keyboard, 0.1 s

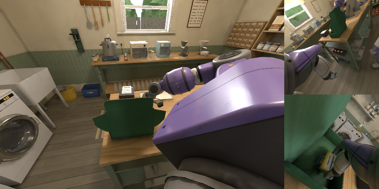R -28 455 396, -1 100 9, -98 0 -20, 48, tips 15 3 125, 15 88 125, 7 45 63, -10 43 56. L -479 353 -39, 10 99 4, -44 8 -89, 22, tips 15 -21 124, 15 -73 125, 7 -43 74, -10 -40 66. Base. Head -54 36. Camera 1389, 0 58 81, 100 0 0

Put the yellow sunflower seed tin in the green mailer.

R> a1 f1 x15 L> x1
